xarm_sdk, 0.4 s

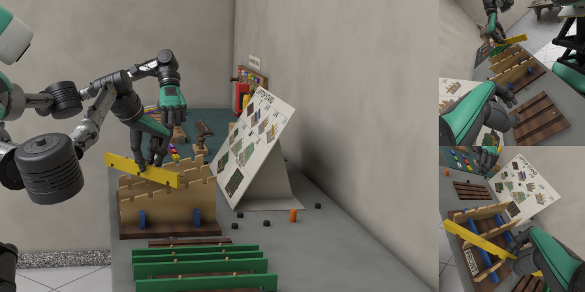R 467 -115 147, -1 3 -100, 89 45 0, 5, tips 15 35 124, 24 55 126, 6 56 125, -10 42 56, -22 41 51. L 586 255 140, 0 0 -100, 9 100 0, 18, tips 15 -31 124, 23 -64 126, 6 -63 125, -10 -40 66, -22 -39 59. Base. Camera 227 -1507 531, 28 93 -23, 96 -28 3
right.set_servo_cartesian([467.4, -115.3, 147.3, 179.9, -1.7, 116.5])
right.set_gripper_position(45)
right.move_thumb(15.0, 35.3, 124.3)
right.move_index(24.4, 54.6, 125.7)
right.move_middle(6.4, 56.2, 125.3)
right.move_ring(-10.2, 42.0, 56.4)
right.move_little(-21.5, 41.2, 51.2)
left.set_servo_cartesian([585.6, 255.0, 139.9, 179.9, -0.2, 174.8])
left.set_gripper_position(159)
left.move_thumb(15.2, -30.6, 124.3)
left.move_index(23.3, -63.7, 125.7)
left.move_middle(6.2, -63.4, 125.5)
left.move_ring(-9.9, -40.3, 65.9)
left.move_little(-21.6, -39.2, 59.4)
base.move(0.0, 0.0, 0.0)

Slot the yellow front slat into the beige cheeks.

right.set_servo_cartesian([442.0, -52.2, 137.8, 180.2, -2.9, 90.4])
right.set_gripper_position(0)
right.move_thumb(16.1, 43.7, 121.9)
right.move_index(23.0, 49.9, 123.9)
right.move_middle(6.1, 53.1, 124.0)
right.move_ring(-10.5, 42.3, 56.2)
right.move_little(-20.8, 41.3, 51.6)
left.set_servo_cartesian([586.0, 255.2, 139.6, 179.9, -0.2, 174.8])
left.set_gripper_position(158)
left.move_thumb(15.4, -30.3, 124.3)
left.move_index(23.4, -63.5, 124.8)
left.move_middle(6.2, -62.7, 124.7)
left.move_ring(-10.0, -40.1, 65.5)
left.move_little(-21.6, -39.5, 58.9)
